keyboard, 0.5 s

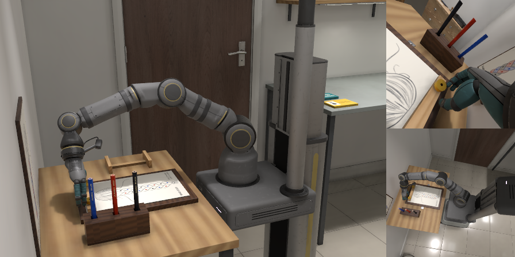R -321 567 1061, 0 100 -1, 27 -1 -96, 30, tips 13 18 105, 18 61 106, 3 62 105. Base. Camera 613, 0 32 95, 100 1 0

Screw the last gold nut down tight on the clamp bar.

> d17 w5 k2 q8 l1 x12 thumb -1 8 0 index 0 1 -1 middle 0 -9 0
